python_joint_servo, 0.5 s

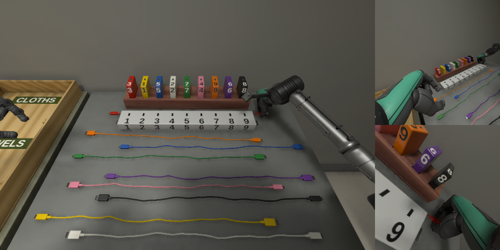R joints 42 36 -38 80 24 -64 23, 620 -288 16, 0 -18 -98, 100 1 0, 4, tips 15 33 124, 15 61 126, 6 44 69, -10 40 61, -21 40 54. L joints -43 54 59 121 114 -61 -11, 369 366 231, 11 -56 -82, -95 19 -25, 13, tips 15 -27 125, 15 -66 126, 6 -44 75, -10 -40 66, -21 -39 60. Torso joints 270. Base. Head 0 44. Camera 123 1 520, 65 0 -76, 0 -100 0
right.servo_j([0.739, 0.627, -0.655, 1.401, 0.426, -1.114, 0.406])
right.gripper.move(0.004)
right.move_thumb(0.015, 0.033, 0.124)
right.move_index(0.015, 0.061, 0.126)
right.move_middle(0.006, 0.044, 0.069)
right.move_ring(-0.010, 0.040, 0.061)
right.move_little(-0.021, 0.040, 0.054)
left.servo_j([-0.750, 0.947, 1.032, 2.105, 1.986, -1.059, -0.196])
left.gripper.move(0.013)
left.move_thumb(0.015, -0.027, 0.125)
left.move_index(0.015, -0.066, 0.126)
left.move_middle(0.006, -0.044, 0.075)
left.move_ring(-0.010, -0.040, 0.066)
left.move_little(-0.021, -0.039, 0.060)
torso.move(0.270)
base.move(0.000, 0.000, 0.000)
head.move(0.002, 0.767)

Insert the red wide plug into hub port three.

right.servo_j([0.757, 0.642, -0.639, 1.443, 0.448, -1.169, 0.396])
right.gripper.move(0.000)
right.move_thumb(0.016, 0.038, 0.123)
right.move_index(0.017, 0.056, 0.125)
right.move_middle(0.006, 0.045, 0.065)
right.move_ring(-0.010, 0.042, 0.059)
right.move_little(-0.021, 0.041, 0.053)
left.move_index(0.015, -0.066, 0.125)
left.move_little(-0.022, -0.039, 0.060)
